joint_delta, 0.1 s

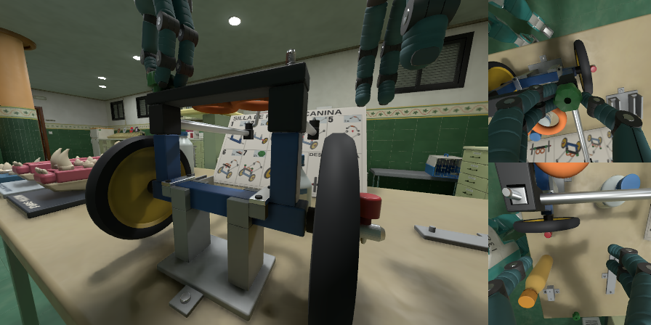R joints 117 74 -69 122 -59 96 -68, 339 -168 1133, 0 1 -100, 81 -58 0, 102, tips 0 -60 145, 12 59 147, -12 59 147. L joints 142 48 -106 88 -47 84 97, 446 62 1154, -2 2 -100, 78 63 0, 27, tips 0 21 145, 12 -24 147, -12 -22 147. Torso joints 468. Base. Head -8 9. Camera 199 -13 1077, 98 -14 -15, -14 -99 0

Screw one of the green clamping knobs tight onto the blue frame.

R501498500499500500501500t500500500i500501500m500500500 L460505560496459534244485t500485494i500514496m500515495
